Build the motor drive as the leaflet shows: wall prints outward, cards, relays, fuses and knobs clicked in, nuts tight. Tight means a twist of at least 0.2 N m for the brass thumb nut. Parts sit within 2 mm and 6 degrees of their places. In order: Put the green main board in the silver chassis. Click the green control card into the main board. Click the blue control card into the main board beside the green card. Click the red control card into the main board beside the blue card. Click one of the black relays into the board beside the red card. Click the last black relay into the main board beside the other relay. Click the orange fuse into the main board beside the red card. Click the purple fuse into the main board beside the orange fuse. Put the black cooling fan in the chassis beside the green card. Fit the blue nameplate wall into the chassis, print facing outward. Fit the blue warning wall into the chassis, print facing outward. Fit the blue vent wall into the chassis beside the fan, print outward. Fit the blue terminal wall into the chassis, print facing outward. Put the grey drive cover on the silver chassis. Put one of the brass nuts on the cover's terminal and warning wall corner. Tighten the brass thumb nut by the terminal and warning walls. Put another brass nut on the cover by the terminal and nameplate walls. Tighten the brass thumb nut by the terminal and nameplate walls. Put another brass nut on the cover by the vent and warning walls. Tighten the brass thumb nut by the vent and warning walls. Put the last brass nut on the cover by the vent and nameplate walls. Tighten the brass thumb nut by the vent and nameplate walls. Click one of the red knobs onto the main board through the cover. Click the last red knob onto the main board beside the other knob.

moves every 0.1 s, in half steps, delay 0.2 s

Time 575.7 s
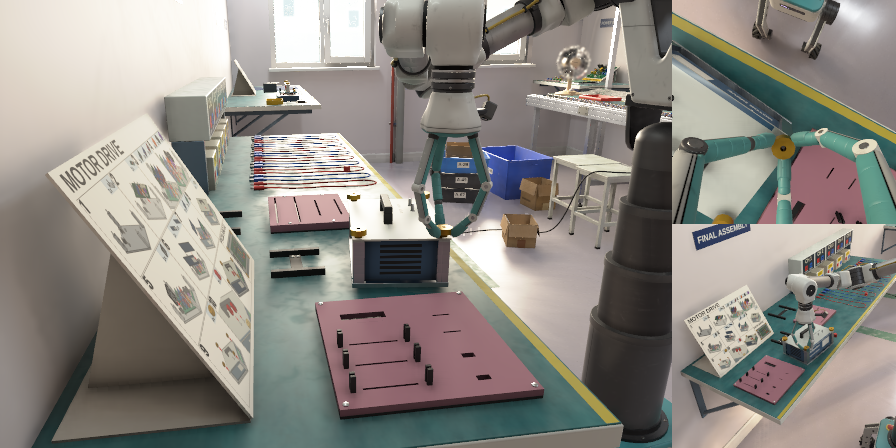C519 R541564439500600500510500401019t500483698i514507699m487508699e550509526

R502494499500486500500t500501500i500499500m500499500
R502494499500446500500t500499500i501500500m499500500
R502496499500402500500t500499500i502501500m499501500
R502496499500370500500t500498499m499501499
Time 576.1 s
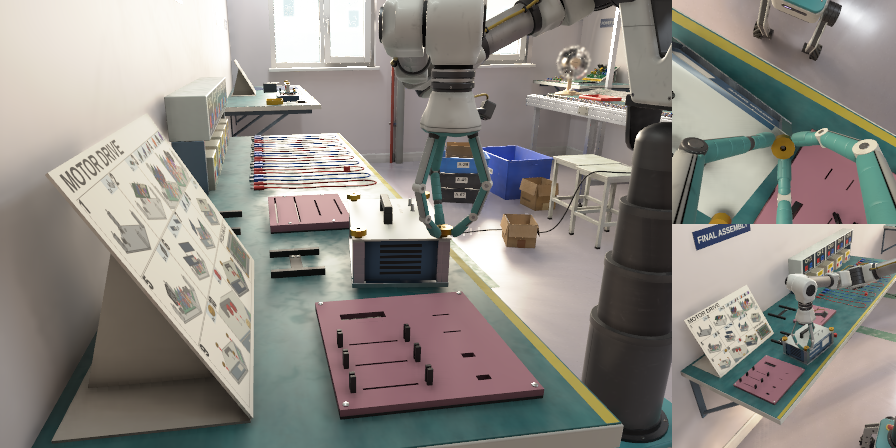C519 R541564439500600500515500401021t500482699i514508699m485509699e550509526

R504500499502356499500t500498500i502500500m498501500
R504498499500352500500t500497499i502500499m497501500
R504498499500352500500t500499500m498501500
R504498499500352500500t500499500i503502500m497502500
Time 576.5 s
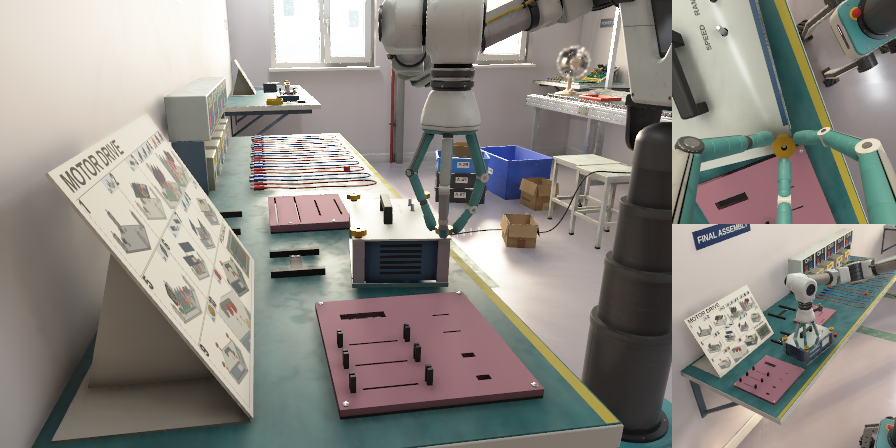C519 R541564439500600500579500439026t500480699i517509699m484510699e548504527

R502498499501352502500t500499501
R504500499500352500500i502502501m498501501
R503498501500352500500t500499501
R504498500500352500500
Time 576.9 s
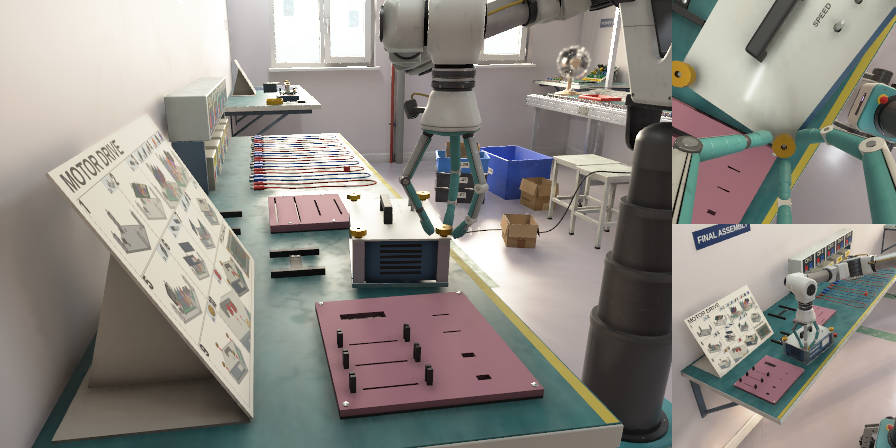C519 R541564439500600500598500522032t500478699i520511699m481512699e546498527

R502496499500352500500t500499500
R502498499500352500500e495484504
R502498499500352500500m499500500
R502498499500352500500
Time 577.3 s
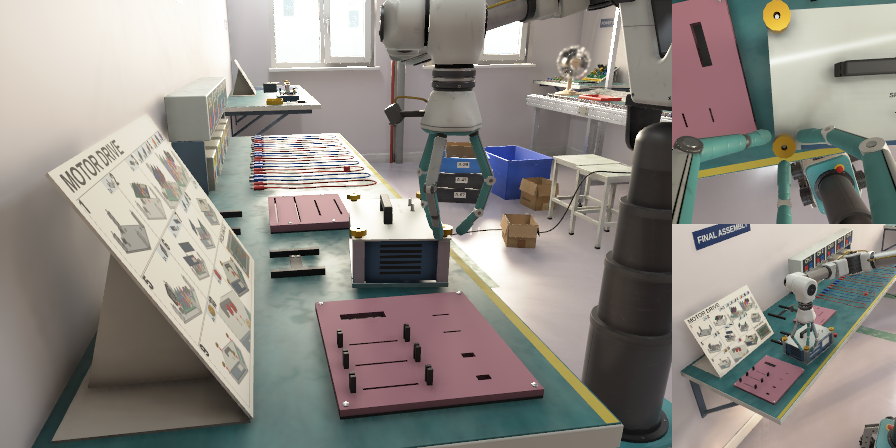C519 R542564439500600500545500590034t500477699i520511700m480512700e544493528

R502498499500352500500
R502498499500352500500
R502498499500352500500
R502498499500352500500
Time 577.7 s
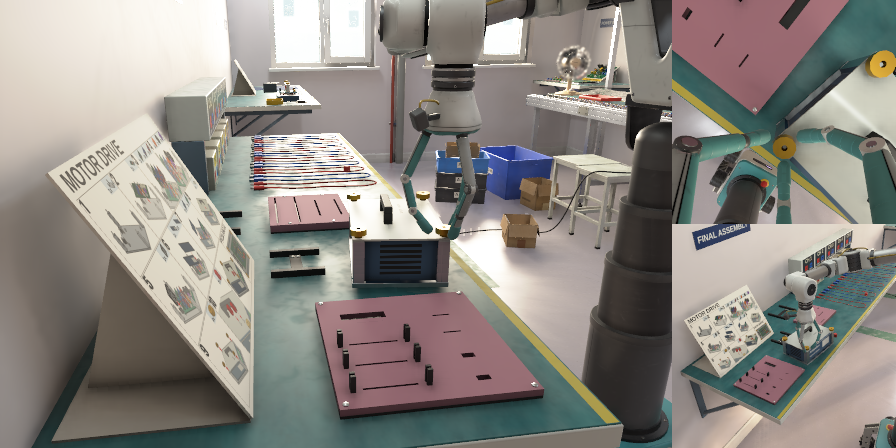C519 R541564439500600500459500591034t500476699i520511700m479512700e543490528

R502498499500352500500
R501498497500352500500
R501498497500352500500
R501498497500352500500
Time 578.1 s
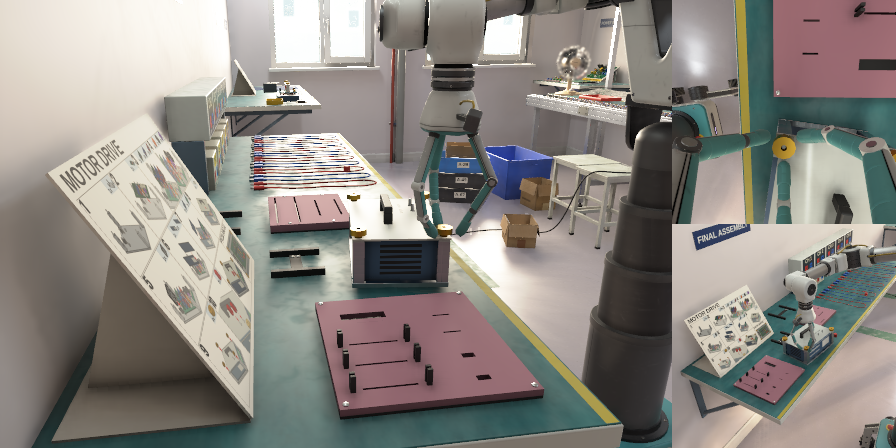C519 R541564439500600500403500526034t500476699i520511700m479512700e542487528

R503498497500352500500
R504498499500352500500
R504498499500360500500
R502498499501400502500
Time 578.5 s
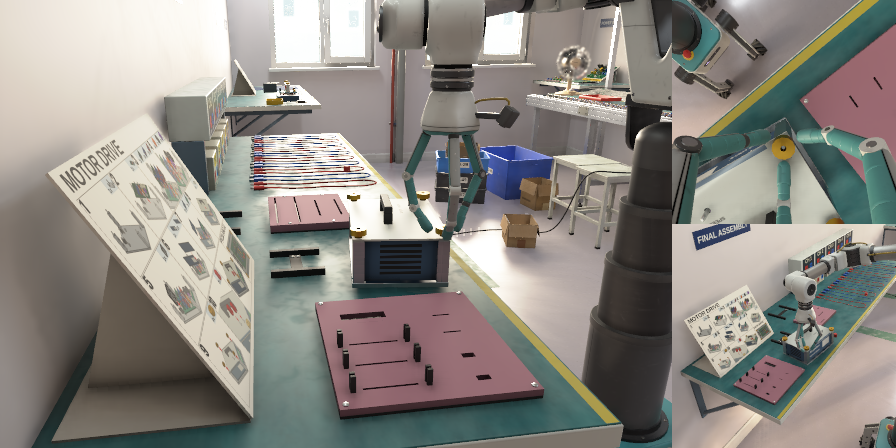C519 R541564439500600500419500442034t500476699i520511700m479512700e542484528

hold
R503498497500482500500
hold
hold
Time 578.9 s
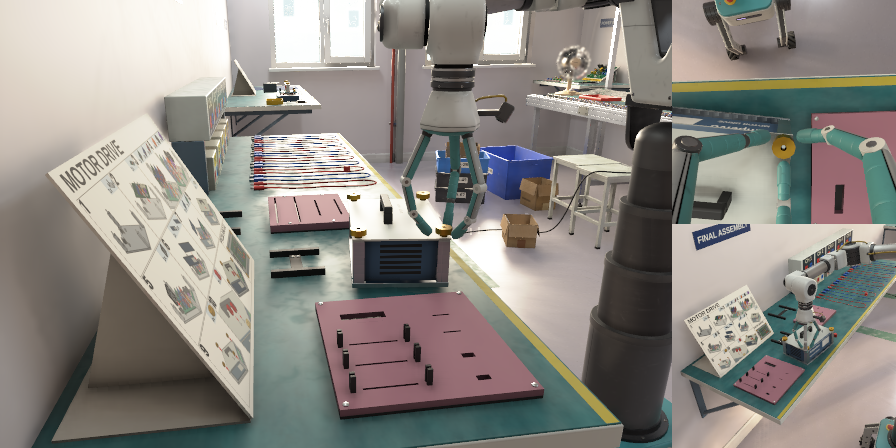C519 R541564439500600500461500408034t500476699i520511700m479512700e542482527

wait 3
R502498499
R502500499
hold
hold
R502500499500504500500t500504500i495498500m505497500
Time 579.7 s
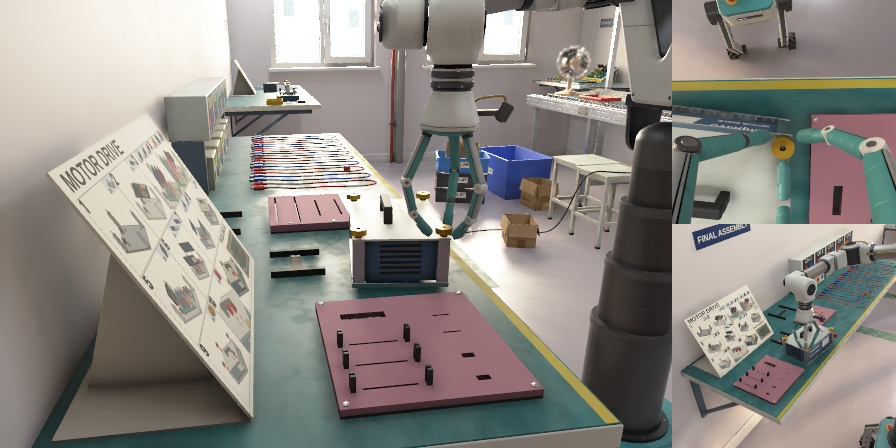C519 R541564439500600500462500408034t500476699i520511700m479512700e542482527

R502500499501508502500
R502500499501518502500t500504500i495497500
R502498499500532500500t500504500i497498500m503498500
R502498499500570500500t500503499i496497498m505498498
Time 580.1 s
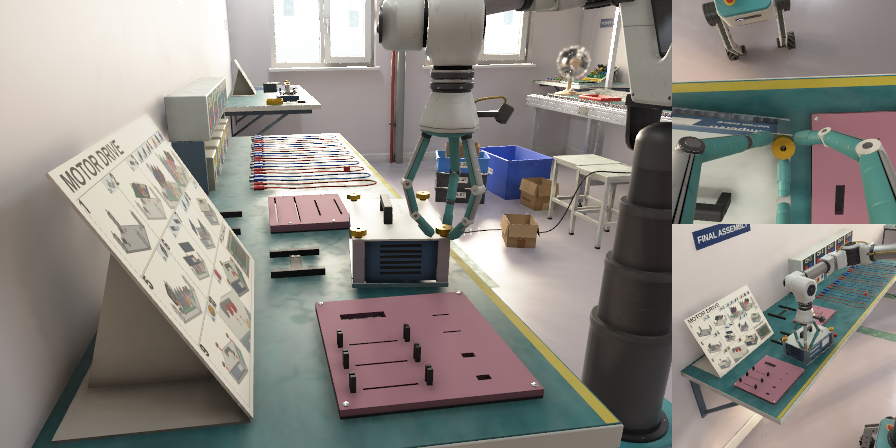C519 R541564439500600500459500409026t500480699i516510700m484509700e542482527

R502498499500608500500t500508498i488493496m511494496e503518503
R502498499500634500500t500512495i482490493m516490493
R502498499500644500500t500513496m515489494
R503498501500646500500
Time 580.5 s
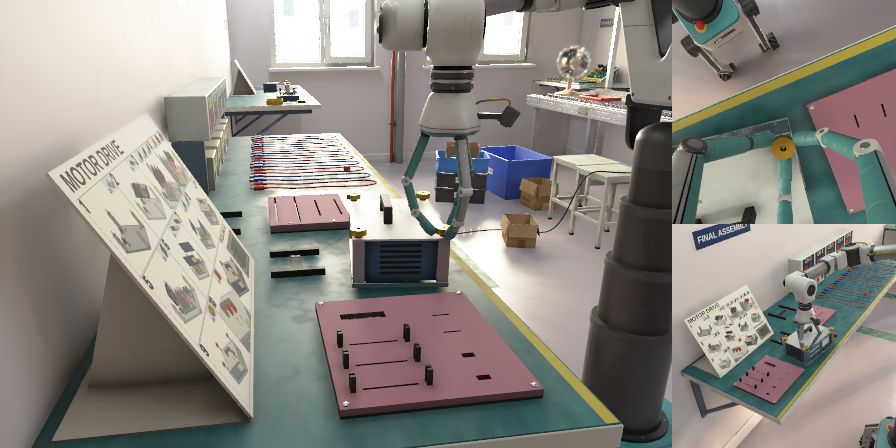C519 R541565439500600500423500436020t500482699i514507699m487509699e542483527

R503496501500646500500i483491493m515488494
R504496499500646500500t500513496
R504496499500648500500i482490493
R504498499500648500500t500514495m516488493
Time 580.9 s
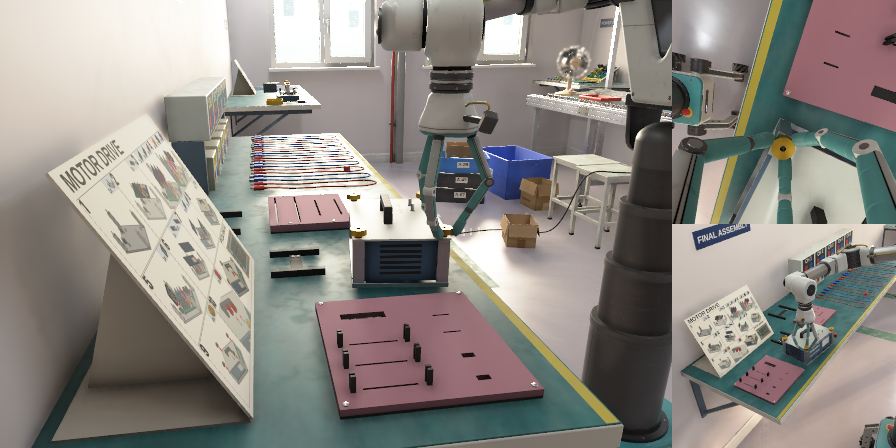C519 R541565439500600500402500517019t500483699i513508699m487508699e542486528

R504496499501648502500i482490492m516487492
R504496499501648502500t500514495i482489492m517486492
R504496499501646502500t500515495i481489492
R503496497498646501500m518486492e507528502
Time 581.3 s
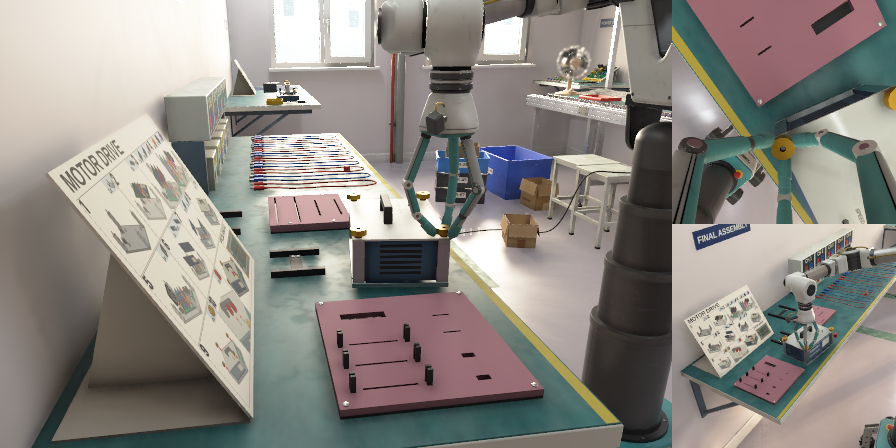C519 R541565439500600500451500587019t500483698i513508699m487508699e543489528

R503496497498644501500i481488492
R503496497500632500500t500516495i480487491m520485491
R503496497500616500500t500517494i479486490
R503496497501594502500m520484490
